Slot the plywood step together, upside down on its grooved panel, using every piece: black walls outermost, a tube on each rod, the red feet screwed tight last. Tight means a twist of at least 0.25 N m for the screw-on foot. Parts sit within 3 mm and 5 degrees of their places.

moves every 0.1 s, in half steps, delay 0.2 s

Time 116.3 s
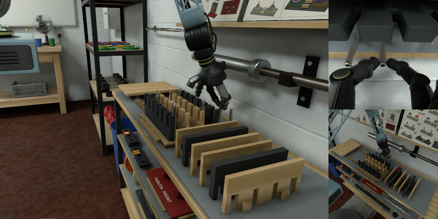C520 R555574474538590520464494593014t500480676i530625657m500517678r470624657e472407448

R493484502i500493506r500492506
R491466501t500521490i500492506m500468483r500492506
R487448502t500515494i500492506m500476489r500492506
R478438507t500510496i500492506m500484494r500492505
R465426513i500492505r500492505
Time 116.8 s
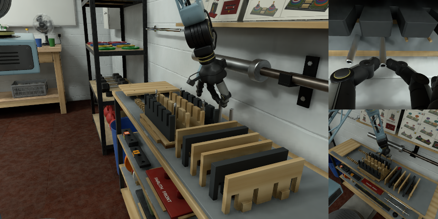C520 R555571474538590520464495593009t500482675i530617664m500514677r470616664e471404446

R449420518t500510496i500492505r500492505
R441414521t500512495i500494504m500480491r500492505
R438416524t500514494i500493504m500477489r500492505
R433426533t500516493i500495502m500474488r500491504
R424442545t500518492i500498501m500471486
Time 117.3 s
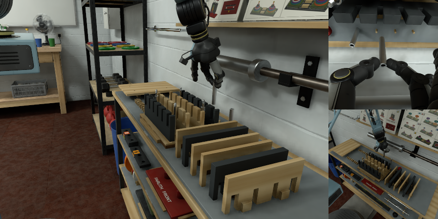C520 R547551477538590520464494593010t500482675i530605672m500515677r470604672e459390436

R418464551t500521491i500498501m500468484r500495502
R413482551t500521490i500496502m500468483e481488510
R420494545i500497501m500469484e489496519
R429502538t500515493i500497501m500477489r500498501e491500524
R440510531t500509497i500496502m500485494r500496502e497506526
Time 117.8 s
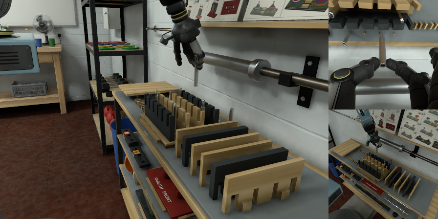C520 R529537487538590520464494593009t500482675i530599675m500514677r470595676e443378438

R452518521497498501500i500496502m500486495r500498501e507512526
R469518514i500497501r500500501e518516520
R483514506i500499500r500502499e530516500
Re536514483
hold
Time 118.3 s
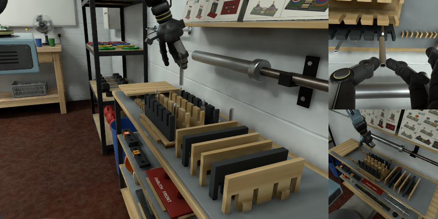C520 R517539494537591520464495593010t500481676i530593677m500514678r470592677e433377450

Rt500509497i500501499m500487495
R497504501t500508497
R497508501m500488495r500501500
R497510503
R494512504
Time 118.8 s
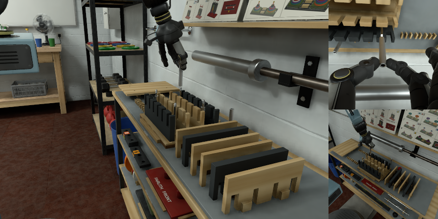C520 R517540494537591520463495593010t500481676i530594676m500514678r470594677e434377451

R492510504
R493512502
R493510502
R496508501
hold
